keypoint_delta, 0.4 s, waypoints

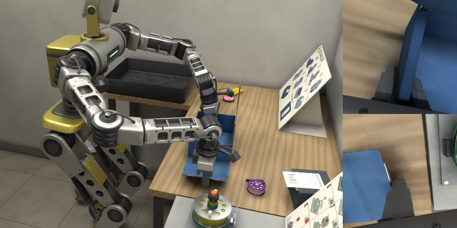R 130 737 922, 2 100 9, -23 9 -97, 0. L 213 754 1294, 33 94 -7, -23 1 -97, 18. Base. Camera 775, 1 47 88, 100 -3 0

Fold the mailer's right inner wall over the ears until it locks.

R508432534505496520505499521 L499507501502498499503498499 B500500500
